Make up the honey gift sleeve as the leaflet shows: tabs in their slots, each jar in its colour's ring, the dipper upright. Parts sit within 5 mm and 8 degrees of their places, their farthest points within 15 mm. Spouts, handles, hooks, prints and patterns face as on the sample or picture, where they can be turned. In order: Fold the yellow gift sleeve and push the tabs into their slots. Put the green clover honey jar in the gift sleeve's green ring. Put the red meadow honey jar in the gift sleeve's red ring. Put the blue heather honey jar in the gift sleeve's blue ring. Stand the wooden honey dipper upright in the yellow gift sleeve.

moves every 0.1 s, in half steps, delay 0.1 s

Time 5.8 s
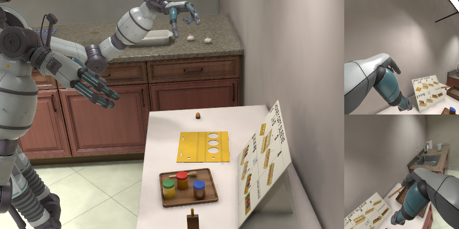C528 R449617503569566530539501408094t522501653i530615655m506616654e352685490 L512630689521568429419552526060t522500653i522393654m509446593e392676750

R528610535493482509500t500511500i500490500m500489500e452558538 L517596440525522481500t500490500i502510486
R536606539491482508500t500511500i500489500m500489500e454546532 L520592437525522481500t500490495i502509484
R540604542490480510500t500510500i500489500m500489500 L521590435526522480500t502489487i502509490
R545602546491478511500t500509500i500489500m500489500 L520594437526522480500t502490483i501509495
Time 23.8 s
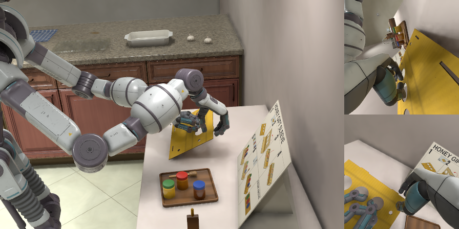C528 R525708610483598511598518497028t522534653i530582655m506582655e420684540 L517715636594531486514502599000t523457634i529430637m509444579e379702733

R500500500
Rt500503500i500496500m500496500 Lt504489494
Rt500505500i500495500m500495500
Ri500495500m500495500
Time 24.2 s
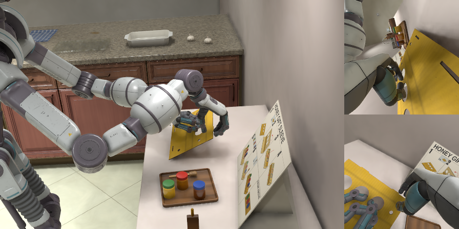C528 R525708610483598511598518497023t522536653i530580655m506579655e420684540 L517715636594531486514502599000t523457634i530430637m509444579e379702733

Rt500504500i500501500m500495500
R500500500t500503501i500502500m500495500
Rt500503501m500495500
Rt500504500m500494500
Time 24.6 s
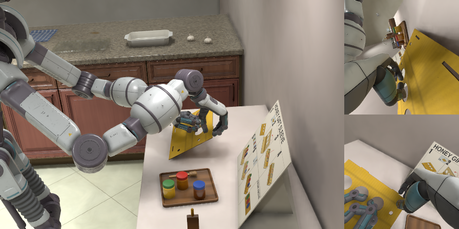C528 R525708610483598511598518497016t522540654i530580655m506573655e420684540 L517715636594531486514502599000t523457634i530430636m509444579e379702733

Rt500506500m500500499
Rt500506500
Rt499505500m500502500
Rt499505500
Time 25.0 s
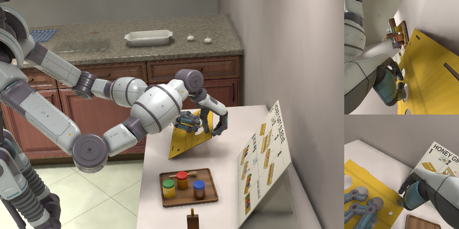C528 R525708610483598511598518497010t522547654i530580655m506573654e420684540 L517715636594531486514502599000t524457634i530431636m509444579e379702733

Rt500501499i500498499
Rt501506498i500494499m500498499
Rt501511496i500491498m500496498
Rt501515495i500490498m500495498 Lt505488494
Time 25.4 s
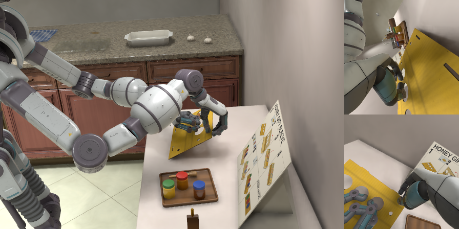C528 R525708610483598511598518497000t522553652i530575654m506571654e420684540 L517715636594531486514502599000t524457634i530431636m509444579e379702733

Rt501509497i500493498
Rt500501500i500497499m500499500
Rt500496501i500501500m500501501
Rt499492503i500504501m500502502
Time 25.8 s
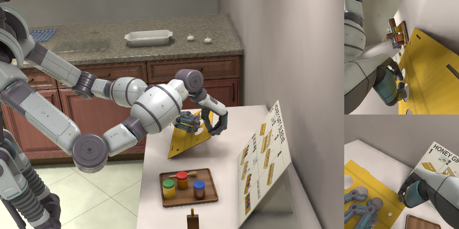C528 R525708610483598511598518497000t522557651i530574653m506569653e420684540 L517715636594531486514502599000t525458634i530431636m509444579e379702733

Rt499495502m500498501
Rm500496501 Lt502493497i500506496
Rm500498500 Lt499500500i500501500
Rt501504499i500497499m500500499 Lt500501500i500499500
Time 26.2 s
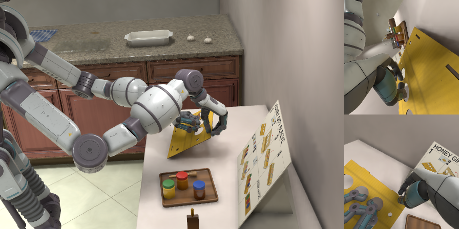C528 R525708610483598511598518497000t521552653i530577654m506567655e420684540 L517715636594531486514502599000t525458634i529431636m509444579e379702733

Rt501505498i500496499m500500499
Rt501506498i500495499m500499499 Lt500502500i500498500
Lt500504500i499494500m500501506
Rt499494502i500503501m500500501 Lt500506499i498491499m500500507
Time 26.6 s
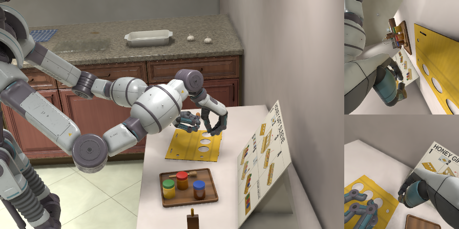C528 R525708610483598511598518497000t522556651i530573654m506567654e420684540 L517715636594531486514502599003t525460634i529428636m509445580e379702733

Rt499495502i500500501m500497501 Li497492499m500500507
Ri500498501 Lt500502500m500500507
R500498500t500493501i500496501m500504500 L500500500500500503500m499501506
R496488499500502503500t500490500i500501500m500509500 L504508501502502514500t499501500i499497500m499501505
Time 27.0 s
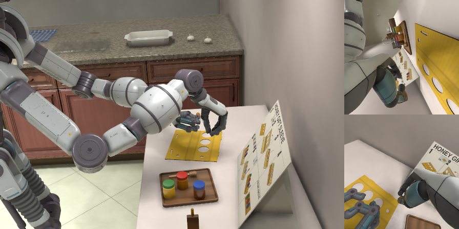C528 R525708610483598511598518497000t521550653i530572655m506566655e420684540 L517715636594532486514502599011t525464634i526421635m509446590e379702733

R491476495501506506500t500488500i500505500m500512500 L508514499504504527500m500500503
R489468494501506506500t500488500i500509500m500511500 L513520500505504535500
R488468496499506507500t500488500i500511500m500511500 L511524499506504538500
R488468496501506508500t500489500i500510500m500510500 L512524502505504539500
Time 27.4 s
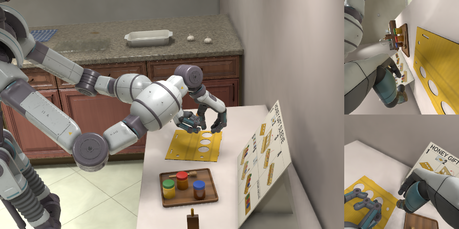C528 R523703609480597512598521494024t521536653i530580655m506580654e422682540 L519720636585550485516502599013t524465633i526418635m509446593e386696731

R488466496501508508500m500507500 L513520500506504538500
R488468496501508508500 L513522500506504538500
R488468496499506507500 L511524499506504538500
R488468496499506507500 L513520500506504538500
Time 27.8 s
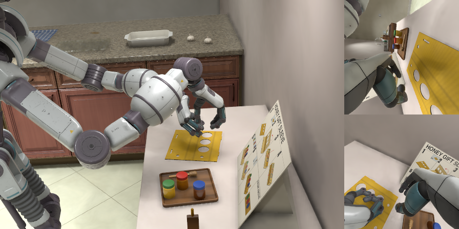C528 R520696609475596514596526489038t521529653i530587655m506587655e423680540 L520725636569571485518503598013t524465633i526418635m509446593e395689726

R489466494499506507500 L514520501506504538500
R488468496501506508500 L514524498504504537500
R487468494502506507500 L514530498506504538500
R487470494502506507500 L513538500506504538500
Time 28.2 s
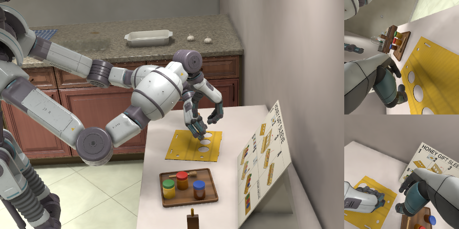C528 R518690608471595515594531485038t521529653i530587655m506587655e425678541 L522731636548586486520505598013t524465633i526418635m509446593e405681717

R489470494499506507500 L511542499505504535500
R495480496 L504532498504502524500
R497492500500502503500
hold
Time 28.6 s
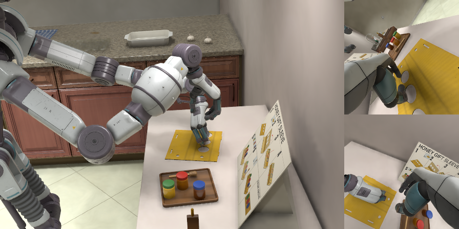C528 R516686607469594517592534482038t521529653i530587655m506587655e427676541 L523737636532594487521506598013t524465633i526418635m509446593e411674706

R499498502500500500500
hold
hold
hold
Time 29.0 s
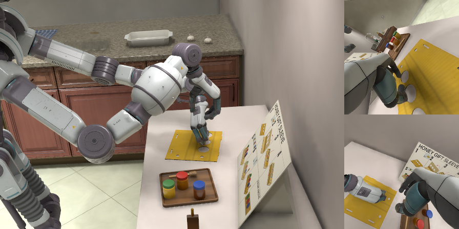C528 R516685607469594517592534482038t521529653i530587655m506587655e427676541 L523737636533594487520506598013t524465633i526418635m509446593e411674706

R501502498
L500500500
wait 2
R500502500
hold
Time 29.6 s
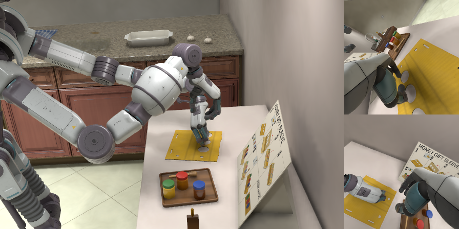C528 R516685607469594517592534482038t521529653i530587655m506587655e427676541 L523737636533594487520506598013t524465633i526418635m509446593e411674706

L499502502
L498506503
L498510503
L499512502499500502500
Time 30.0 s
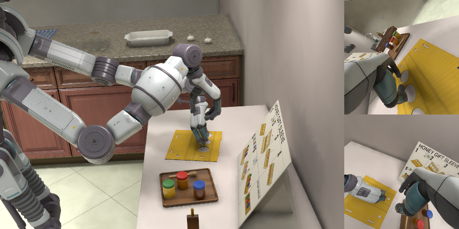C528 R516686607469594517592534482038t521529653i530587655m506587655e427677541 L522738636533594487520506598013t524465633i526418635m509446593e411675706

L500512500
L500512500
L500512500
L500512500
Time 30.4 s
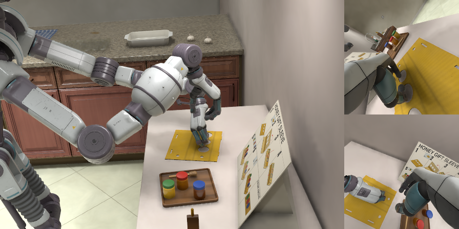C528 R516686607469594517592534482038t521529653i530587655m506587655e427677541 L522740636532594487520507598013t524465633i526418635m509446593e411675705

L500512500
L500512500
L500512500
L500514500
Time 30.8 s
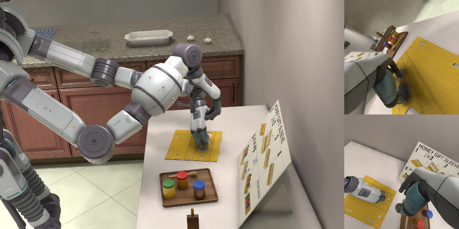C528 R516685607469594517592534482038t521529653i530587655m506587655e427676541 L522742636532594487520507598013t524465633i526418635m509446593e411675704

L500500500t501501501
hold
hold
Lt501501501
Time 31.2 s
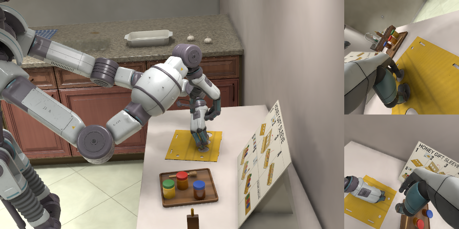C528 R516686607469594517592534482038t521529653i530587655m506587655e427677541 L522742636532594487520506598013t524465633i526418635m509446593e411675704

hold
hold
Lt500498500i500503500
Lt500496500i501505500
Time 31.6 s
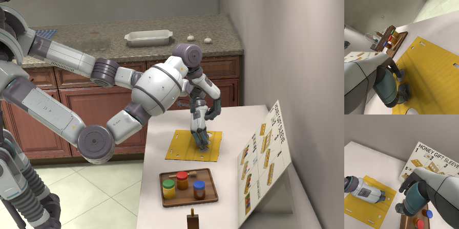C528 R516686607469594517592534482038t521529653i530587655m506587655e427676541 L522742636532594487520506598013t524465633i526418635m509446593e411675704

hold
Lt500497500i501505500
L500500500i500504500
Li500504500
